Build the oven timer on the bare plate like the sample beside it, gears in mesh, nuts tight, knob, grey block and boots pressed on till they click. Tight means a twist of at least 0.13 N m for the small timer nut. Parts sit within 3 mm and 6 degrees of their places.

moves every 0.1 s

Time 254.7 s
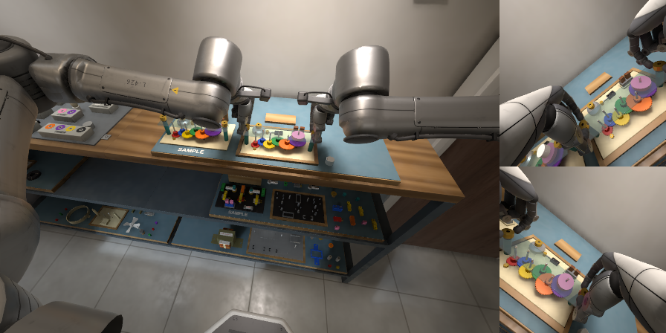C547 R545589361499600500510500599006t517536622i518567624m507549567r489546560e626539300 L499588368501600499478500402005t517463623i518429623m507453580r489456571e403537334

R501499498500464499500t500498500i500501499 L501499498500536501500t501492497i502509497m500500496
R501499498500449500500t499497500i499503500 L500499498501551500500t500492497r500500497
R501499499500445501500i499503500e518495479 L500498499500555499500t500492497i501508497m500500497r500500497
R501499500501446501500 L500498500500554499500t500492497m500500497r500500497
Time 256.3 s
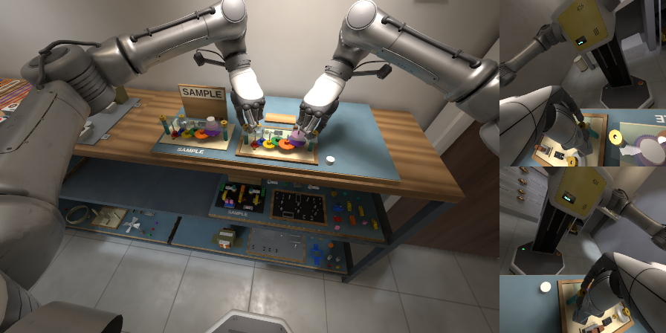C547 R545589361500600500421500438006t517534622i519565623m507547579r490543571e614546310 L499588368500600500445500584007t517465622i518430623m507453572r489455564e418542340

R500499498500555500500t501509497m500500497r500500497e540493470 L499499498501444501500i500498500
R500499498500557501500t501509497i501494497m500500497r500500497 L498500498500442500500i499500500
R500499499501557501500t501509497i501493497m500500497r500500497 L499499499501444499500i500502500
R500499499501556500500t501509497m500500497r500500497 L499499500501445499500t500503500m500500504r500501503e468479479
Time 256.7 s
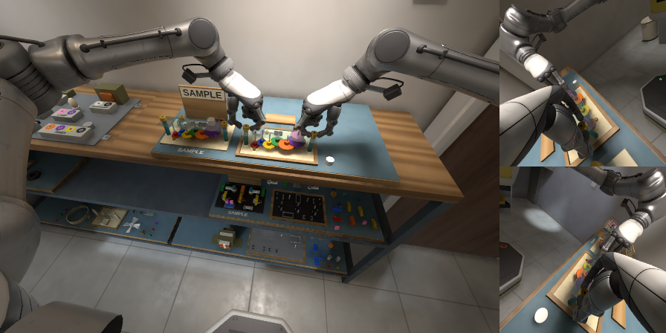C547 R546589361501600499401502514004t517536622i519565623m507547574r490543567e630542297 L499589369498600500402498518009t517466622i518429623m507453572r489455564e400537332

R500499499501553501500t500509498m500500497r500500497 L499499499501447499500i500501500m500500506r500501505
R500499499502550501500 L500499498501449499500t500500501m500499508r500501507e486494490
R500499499502551501500t500508498m500500497r500501497e503507498 L501499497501449499500t501496501i500500501e494518499
R499499499501555500500t500507498i501493498m500500497 L500500498501445499500
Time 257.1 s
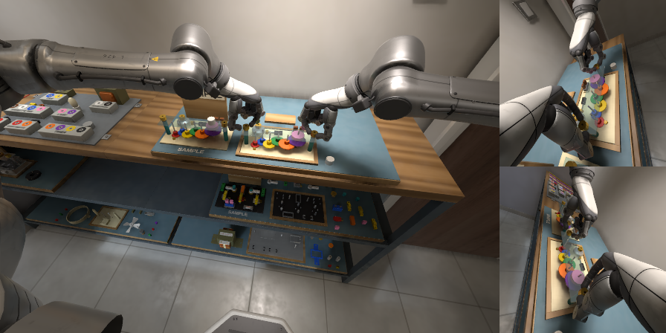C547 R546589361501600499438501578003t517537622i518566623m507547571r490543563e635539292 L498588369499600498416498446010t517467622i518429624m507453580r489456571e393534328

R499499499501557500500t500503499i501496499m500500499r500500499 L500500499502443499500t501495500
R500499499502557500500t500499500i500499500m500500502r500499502 L501498499502443500500t501495500
R500498499502541499500i500500499 L501498499502459500500t500497499i500504499m500500499
R500499499501518499500t500499500i500500499 Lt500494498i501507497m500500497r500500498
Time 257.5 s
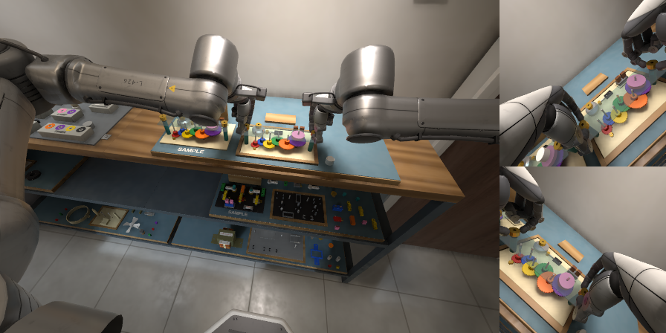C547 R545588361499600500507500600005t517535622i518567624m507547571r490543564e627541300 L498588368501600499475499403005t517463623i518430624m507453580r489456571e402538334

R500499498500488499500t500499499i500500499 L501498499501512501500t501491496i502510496m500500496r500500497
R500499498500462499500t500498500i500501500e522499479 L501499498500538501500t501491497r500500497
R501499498500448500500t499497500i499503500 L500498498500551500500t501491497m500500497r500500497
R501499499500444501500 L500498498500555499500t501491497m500500497r500500497
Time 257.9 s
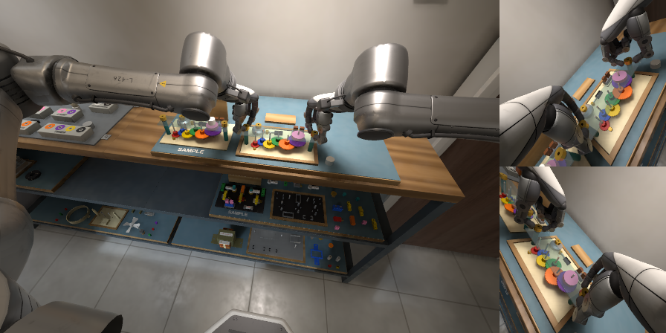C547 R545589361501600499476501597007t517534622i518568623m507547572r490543564e633541294 L498588368499600499445498416003t518462622i519432623m507453576r489456568e395538330

R501498500501446501500 L500499499500553499500t501492497i501509497m500500497r500500497
R501498500501449501500t500498500i500501500m500500501r500500501 L500498499500551499500t500492497m500500497r500500497
R501498500500449501500m500500502r500500502 L500498499500550499500
R500498500500447501500i500499500m500500503r500500503 L501498498500552499500t501492497m500500497r500499497
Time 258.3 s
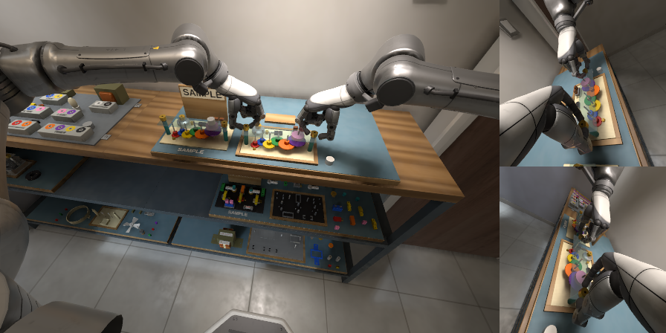C547 R546589361502600500411502545012t516531622i518571623m507547573r490543565e634539293 L498588369499600500401499486003t518462622i518432624m507452572r489456564e394536329

R499498499499445502500t500503500i500499501m500500508r500500506 L501499498500555500500
R499498499499444501500t501505500i501496501 L500499497500557500500t501492497m500500497r500499498
R499498499499443501500i501496500 L500498497500557500500t500495498i501506497m500500499e549513523
R499498498499442500500t501505500i501495500 L500498497500558501500t500499500i500501500m500500501r500500501
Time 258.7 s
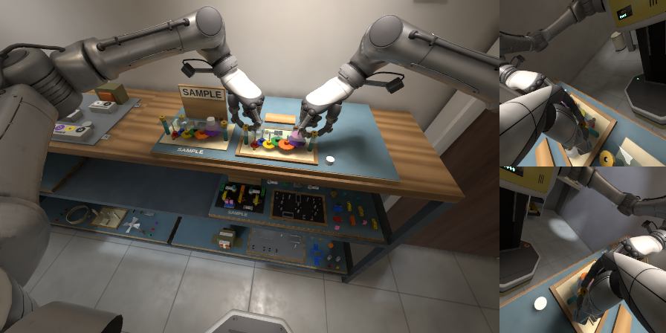C547 R546589361500600500406500467006t517535622i519568624m507547580r490543571e622545304 L499588369501600501421500562004t518462622i518432624m507452569r489455561e409543337

R498498498500449500500t500501500i500499500 L499498497500551502500t500500499i500499500
R498498498500470500500t500503499i500496499m500500499e471499519 L499499497499530502500t500500499
R498499498499496499500t501507498i501494497m500500496r500500497 L500499497500503502500i500499500
R499499498500526499500t501510496i501492496 L499499497501474502500t500500499i500498500e481496495
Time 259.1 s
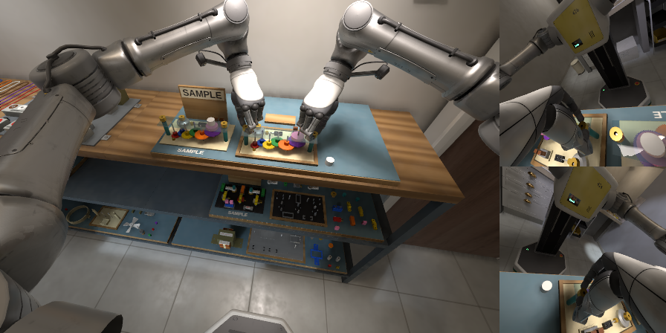C547 R545589360499600500430500428006t517534623i519566624m507547580r490543571e611546311 L499588368501600499457501590007t517465622i518431624m507452570r489455563e421545341

R499499498500547499500t501510497m500500496r500500497e535498475 L499499498501453501500t500502500i500496500
R500498498500555500500t501510497i501494498m500500497r500500497 L499498498500444500500
R500498499501556501500t501510497i501494498m500500497r500500497 L498498499500443500500t500502500i500499500
R500499499501556501500t501510497m500500497r500500497e531485469 L498501499500444500500i500501500
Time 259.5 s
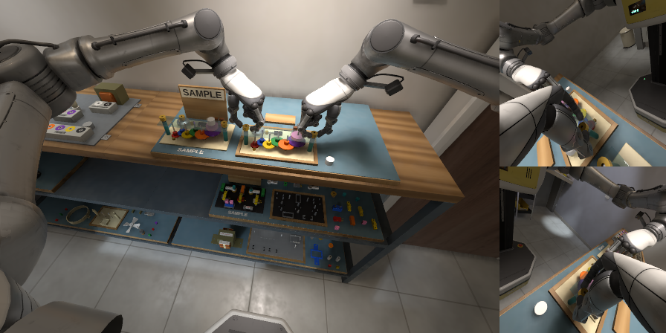C547 R546589361501600499400501496004t517536622i519565623m507547574r490543566e627543300 L499588368499600500407499536011t517467622i518428624m507452571r489455563e403540334

R500499499501555500500t501510497i501493497m500500497r500501497 L499500500501445500500t500502500m500500503r500501503
R500499499501552500500t501509497m500500497r500501497 L499500499501447499500m500500506r500501506
R499499499502550501500e508499490 L500499498501450499500t500499500i500501500m499500509r500501508
R499499499502551501500t501509497i501492497m500500497r500501498 L500500497501449499500t501496500i500504500e495507498
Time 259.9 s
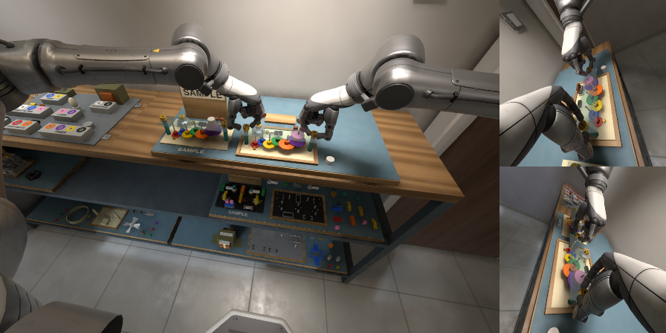C547 R546589361501600499426502567003t517537622i519565623m507548571r490544562e635537291 L498588369499600499408498461011t517468622i518429624m507453577r489456568e394534328

R500499499501553500500t501508497i501493497 L501500498502447499500i500505500
R500499500501555500500t500503499i500496499m500500499 L501499499502445499500t501496500i500502500m500500501
R500499500502556499500t500499500i500499500m500500502r500499501 L500499499501444500500t501496500i500500499
R500498500502541499500t500499500i500500499 L500498499502459500500t500499500
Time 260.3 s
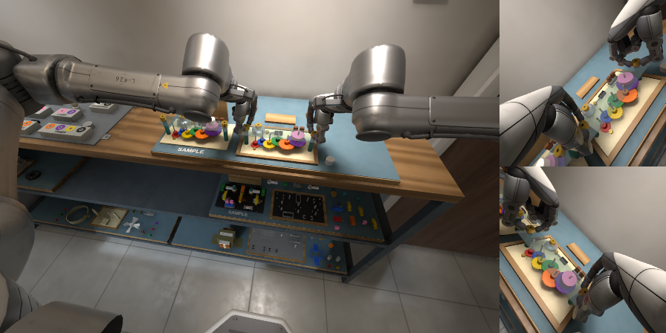C547 R545589361499600499495501600004t517536622i518567624m507547569r490545561e629539298 L499588369500600498463498407006t517464622i518431624m506453580r489457571e400538332

R501498499501518499500t500499500i500500499 L501498499502481501500t500498499i501505498
Rt500499500i500501500 Lt500494498i501508498m500500497r500500497
Rt500498500i500502500 Lt501491497i502510497
R500499499500500499500t499496500i500503500 Lt501491497i501508497m500500496r500500497
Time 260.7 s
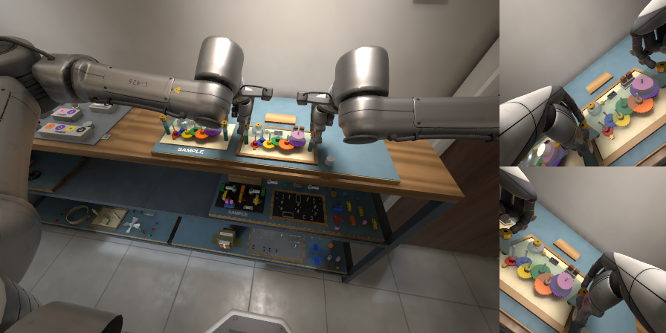C547 R545588361499600500511500599007t517534622i518569624m507548571r490544562e626539300 L499588369500600500479500402004t517464622i519434623m507453578r489456569e403538334

Ri500503500 Lt501491497i501508497m500500497r500500497
Rm500500502r500500502 L500499498500501500500t501491497m500500497r500500497
R500499499500484500500i499500500m500499505r500500505 L500499498500517500500t500492497m500500497r500500497e487498493
R500500499500461500500m500500506r500499506 L500499498500539500500t500492498m500500497r500499497
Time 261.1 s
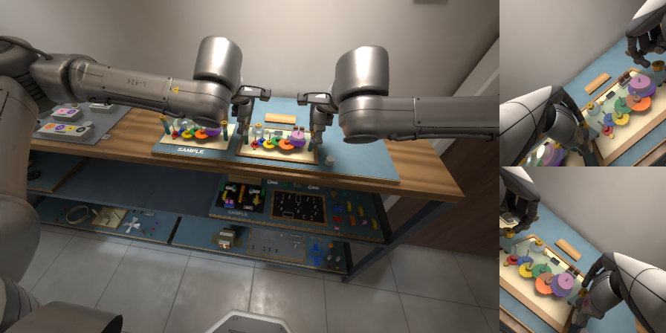C547 R545588361500600500502500600012t516531622i518571624m507547573r490544564e627539299 L499588368500600499470499405004t517463622i518434623m507453574r489456565e401537333

R500499498500448500500m500500506r500500506 L500498498500551500500
R501498499500445501500 L500499498500555499500t500492498m500500497r500499497
R501499499500446501500 L500499499500553499500
R501499500500449501500m499500501 L499499499500551499500t500493497i502510496m500499497r500499498
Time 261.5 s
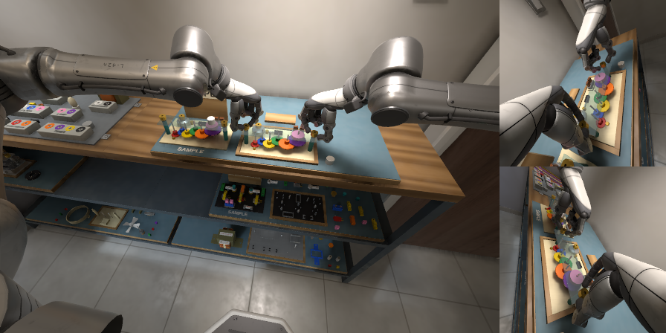C547 R545588361501600499440501580012t516531622i518571624m507547579r490544570e635538291 L498588369499600500417499444003t518462622i518433624m507453571r489455562e393535328

R501499500500450501500 L499499499499550500500
R500499500500448501500m500500501 L500499499499552500500
R499499499499445501500t500503500i500498500m500500501r500500501 L500499498499554499500t500493498m500499499r500499499
R498499498499443501500t501505500i501495500 L500499497499556499500e541517523
